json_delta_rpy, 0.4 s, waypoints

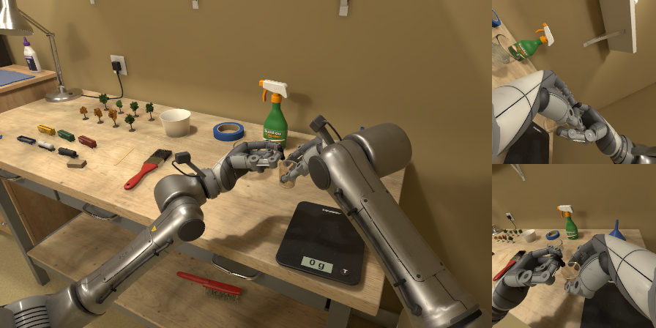R 730 -71 162, -6 71 -70, 100 9 0, 33, tips 14 24 134, 26 73 136, 7 73 135, -11 46 60. L 724 -53 202, 25 -94 23, -97 -26 0, 0, tips 18 -41 123, 19 -64 124, 7 -48 67, -11 -47 60. Camera 171 -262 536, 75 40 -52, 46 -89 -1

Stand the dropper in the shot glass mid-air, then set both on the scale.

{"right": {"position": {"x": 0.8, "y": -7.5, "z": -19.2}, "rotation": {"roll": -0.1, "pitch": -0.1, "yaw": -0.8}, "grip": 0.17, "thumb": {"thumb_x": 0.8, "thumb_y": 10.6, "thumb_z": -2.0}, "index": {"index_x": -1.3, "index_y": -5.7, "index_z": -1.3}, "middle": {"middle_x": -0.2, "middle_y": -5.8, "middle_z": -1.9}, "ring": {"ring_x": 0.0, "ring_y": -0.8, "ring_z": 0.6}}, "left": {"position": {"x": -2.2, "y": 9.0, "z": 15.9}, "grip": 0.10, "thumb": {"thumb_x": -1.1, "thumb_y": 9.3, "thumb_z": 0.0}, "index": {"index_x": -1.0, "index_y": -7.8, "index_z": 0.0}, "middle": {"middle_x": 0.0, "middle_y": 1.5, "middle_z": 5.5}, "ring": {"ring_x": 0.0, "ring_y": 1.5, "ring_z": 4.0}}}
